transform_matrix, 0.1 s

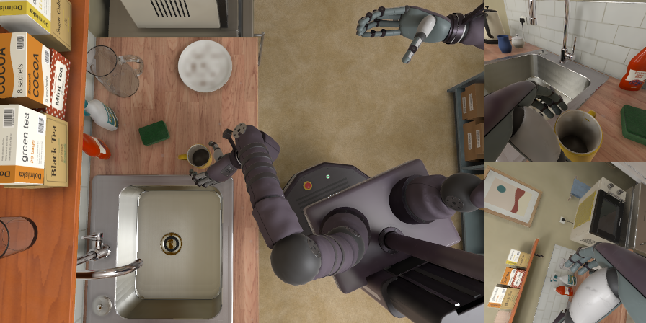R 499 -18 1352, -15 98 12, 92 18 -34, 114, tips 15 -24 137, 21 109 141, 4 109 141, -13 110 136, -28 111 118. L 477 473 969, 53 35 -77, 56 -83 0, 94, tips 15 12 140, 21 -97 141, 4 -98 140, -12 -98 136, -28 -99 121. Camera 319 402 2048, 9 -4 -100, -40 -92 0
right matrix: 0.353 0.923 -0.154 0.499 -0.056 0.185 0.981 -0.018 0.934 -0.338 0.117 1.352; gripper: 0.114; thumb: 0.015 -0.024 0.137; index: 0.021 0.109 0.141; middle: 0.004 0.109 0.141; ring: -0.013 0.110 0.136; little: -0.028 0.111 0.118
left matrix: 0.638 0.558 0.530 0.477 0.431 -0.830 0.355 0.473 0.638 0.002 -0.770 0.969; gripper: 0.094; thumb: 0.015 0.012 0.140; index: 0.021 -0.097 0.141; middle: 0.004 -0.098 0.140; ring: -0.012 -0.098 0.136; little: -0.028 -0.099 0.121

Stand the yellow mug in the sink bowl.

right matrix: 0.351 0.923 -0.154 0.499 -0.056 0.185 0.981 -0.018 0.935 -0.336 0.117 1.352
left matrix: 0.637 0.558 0.532 0.490 0.430 -0.830 0.355 0.482 0.640 0.002 -0.769 0.950; gripper: 0.080; thumb: 0.015 0.005 0.141; index: 0.021 -0.094 0.141; middle: 0.004 -0.095 0.140; ring: -0.012 -0.097 0.136; little: -0.028 -0.098 0.121
